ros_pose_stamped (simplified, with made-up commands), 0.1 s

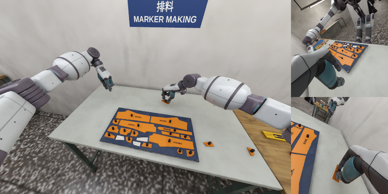R 838 -26 91, 4 6 -100, 48 87 8, 0, tips 22 44 153, 24 74 155, 9 55 81. L 786 423 175, -4 -7 -100, 43 90 -8, 13, tips 21 -35 154, 23 -81 155, 9 -54 92. Base. Camera 220 17 603, 76 15 -63, 20 -98 0
right_pose: {position: {x: 0.8379, y: -0.0262, z: 0.0915}, orientation: {x: 0.248, y: 0.968, z: 0.036, w: 0.013}}
right_gripper: {position: 0.0000}
right_thumb: {thumb_x: 0.0215, thumb_y: 0.0441, thumb_z: 0.1532}
right_index: {index_x: 0.0239, index_y: 0.0738, index_z: 0.1549}
right_middle: {middle_x: 0.0090, middle_y: 0.0548, middle_z: 0.0811}
left_pose: {position: {x: 0.7858, y: 0.4234, z: 0.1745}, orientation: {x: -0.219, y: -0.975, z: 0.036, w: 0.011}}
left_gripper: {position: 0.0127}
left_thumb: {thumb_x: 0.0210, thumb_y: -0.0346, thumb_z: 0.1535}
left_index: {index_x: 0.0233, index_y: -0.0812, index_z: 0.1549}
left_middle: {middle_x: 0.0089, middle_y: -0.0542, middle_z: 0.0925}
base: {forward: 0.0000, left: 0.0000, turn_left: 0.000}

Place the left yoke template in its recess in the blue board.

right_pose: {position: {x: 0.7838, y: -0.0053, z: 0.0911}, orientation: {x: 0.202, y: 0.979, z: 0.035, w: 0.003}}
right_thumb: {thumb_x: 0.0223, thumb_y: 0.0498, thumb_z: 0.1518}
right_index: {index_x: 0.0247, index_y: 0.0689, index_z: 0.1533}
right_middle: {middle_x: 0.0089, middle_y: 0.0542, middle_z: 0.0815}
left_pose: {position: {x: 0.7855, y: 0.4235, z: 0.1746}, orientation: {x: -0.219, y: -0.975, z: 0.036, w: 0.011}}
left_thumb: {thumb_x: 0.0210, thumb_y: -0.0347, thumb_z: 0.1535}
left_index: {index_x: 0.0232, index_y: -0.0811, index_z: 0.1549}
left_middle: {middle_x: 0.0081, middle_y: -0.0543, middle_z: 0.0921}
base: {forward: -0.0002, left: -0.0001, turn_left: 0.000}
